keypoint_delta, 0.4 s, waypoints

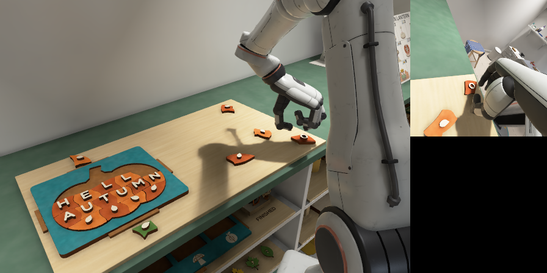R 267 457 804, 4 100 -1, 99 -4 -10, 14, tips 24 41 155, 24 92 157, 9 62 105, -14 57 94, -30 55 84. Base. Camera 1313, -1 50 86, 100 3 0

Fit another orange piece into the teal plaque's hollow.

R525522510509501502500500504t500500500i500500500m500501500r500500500l500500500 B500500500
